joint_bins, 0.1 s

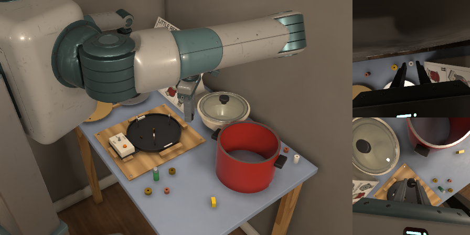R joints 87 30 -119 113 -107 64 -19, 503 -132 161, 1 0 -100, -95 -30 0, 29. L joints 55 27 -54 43 48 -77 82, 747 414 63, 4 13 -99, 95 -33 0, 33. Torso joints 882. Base. Camera -306 -674 961, 62 46 -64, 58 -81 -2

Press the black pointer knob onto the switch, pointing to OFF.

123 119 131 130 124 133 154 0 128 128 128 128 128 128 128 67 128 128 128 128
